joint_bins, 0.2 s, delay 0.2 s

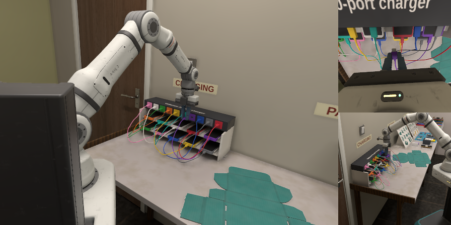R joints 52 40 84 0 57 -6, 438 -486 197, 0 0 -100, -72 -69 0, 14. Torso joints 594. Base. Camera -480 -135 537, 91 -26 -31, -25 -97 7

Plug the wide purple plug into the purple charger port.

128 132 122 128 131 128 0 128 128 128 128
